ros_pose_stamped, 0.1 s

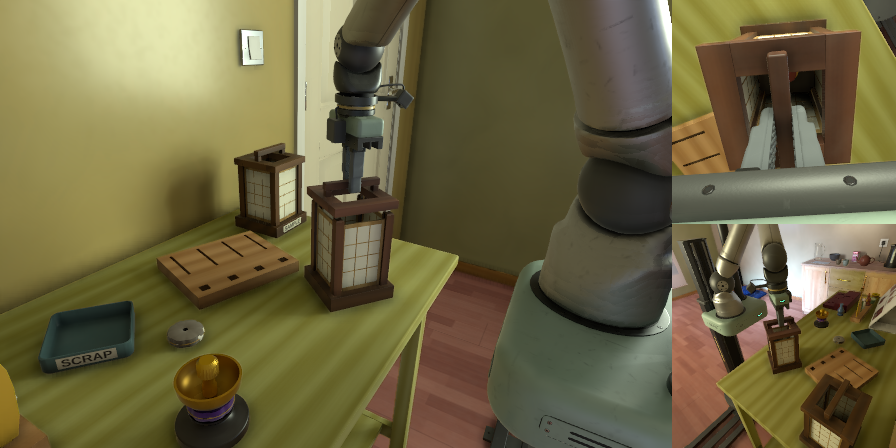R 435 -32 211, 0 0 -100, -82 58 0, 13. Base. Camera 122 605 442, 43 -81 -40, -87 -49 4
pose: {position: {x: 0.4354, y: -0.0318, z: 0.2109}, orientation: {x: 0.459, y: -0.888, z: 0.001, w: 0.002}}
gripper: {position: 0.0126}
base: {forward: 0.0000, left: 0.0000, turn_left: 0.000}

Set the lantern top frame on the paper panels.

pose: {position: {x: 0.4326, y: -0.0313, z: 0.2079}, orientation: {x: 0.451, y: -0.892, z: 0.001, w: 0.002}}
gripper: {position: 0.0000}
base: {forward: 0.0000, left: -0.0002, turn_left: 0.000}
